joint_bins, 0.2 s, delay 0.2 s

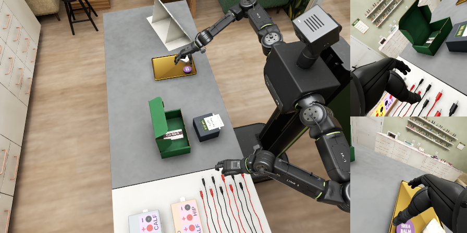R joints 66 95 -87 116 50 -26 66, 475 -413 109, 24 27 -93, 95 -27 17, 81, tips 13 -9 104, 20 88 105, 5 88 106, -9 34 55, -18 33 50. L joints 38 89 -40 131 69 -51 29, 441 291 172, 8 -3 -100, -93 34 -9, 60, tips 12 -3 104, 20 -76 105, 5 -75 105, -8 -34 56, -18 -33 50. Torso joints 692. Base. Camera 679 547 1156, -6 -50 -86, -98 20 -4

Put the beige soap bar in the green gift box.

140 132 109 109 140 127 144 255 128 128 128 128 128 128 128 128 128 128 128 128 128 128 128 132 128 124 128 128 128 128 190 128 128 128 128 128 128 128 128 128 128 128 128 128 128 128 128 128 128 128
